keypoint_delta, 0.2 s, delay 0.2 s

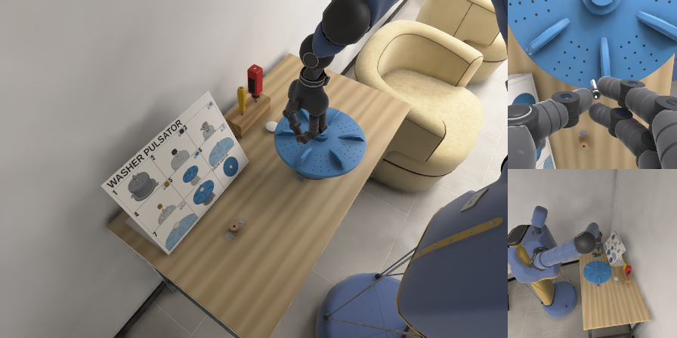R 133 690 599, -1 100 -1, 72 1 -69, 0, tips 0 -11 176, 15 14 178, -15 8 177. Base. Camera 940, 0 82 57, 100 0 0

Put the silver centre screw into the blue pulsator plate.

R566497562500501497502500501t500502499i500496499m500500500 B500500500
